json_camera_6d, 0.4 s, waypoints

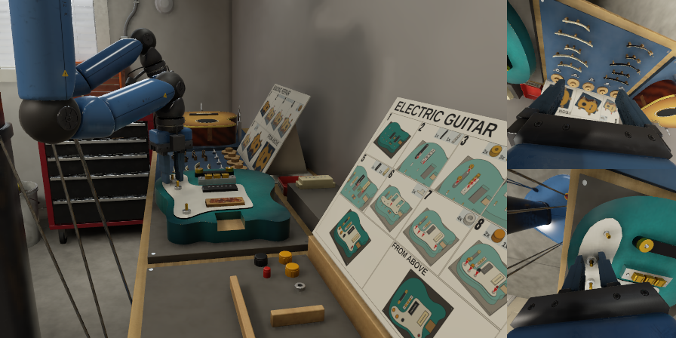R -205 20 1051, -2 96 28, 81 -15 57, 27. L -251 -187 1315, 34 86 38, -33 -27 91, 94. Base. Camera 1260, 1 -96 -28
{"right": {"position": [-0.205, 0.020, 1.051], "rotation": [-0.589, -0.236, 0.773, 0.808, -0.152, 0.569], "gripper": 0.027}, "left": {"position": [-0.251, -0.187, 1.315], "rotation": [-0.881, 0.433, -0.191, -0.328, -0.269, 0.906], "gripper": 0.094}, "base": [0.000, 0.000, 0.000]}

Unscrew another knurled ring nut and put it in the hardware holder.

{"right": {"position": [-0.205, 0.020, 1.051], "rotation": [-0.577, -0.238, 0.782, 0.817, -0.149, 0.557], "gripper": 0.008}, "left": {"position": [-0.251, -0.187, 1.315], "rotation": [-0.881, 0.433, -0.191, -0.328, -0.268, 0.906], "gripper": 0.094}, "base": [0.000, 0.000, 0.000]}
